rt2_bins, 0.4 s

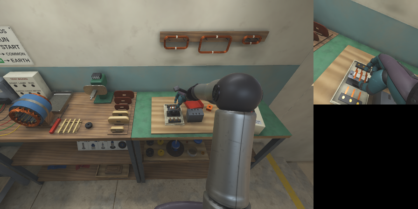R 677 73 115, -2 32 -95, 100 7 0, 21, tips 15 22 124, 15 72 125, 6 43 74, -10 40 66, -21 40 60. Camera 25 158 730, 72 4 -69, 6 -100 0

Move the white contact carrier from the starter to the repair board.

0 132 128 112 128 128 128 199 128 128 128 128 128 128 128 128 128 128 128 128 128 128 128
